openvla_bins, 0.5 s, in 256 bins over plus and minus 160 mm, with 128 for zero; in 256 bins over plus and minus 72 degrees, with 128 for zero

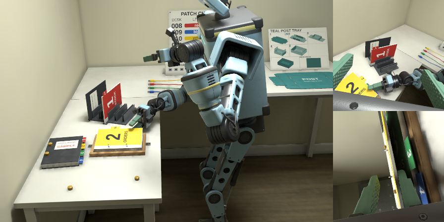R -161 78 1662, -52 52 -67, 2 79 61, 31. L -30 -214 1394, -55 -3 83, 82 -22 53, 110. Base. Camera 1692, -2 -90 -43

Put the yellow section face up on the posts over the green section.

143 101 164 135 119 130 71 128 128 128 128 128 128 255 128 128 128
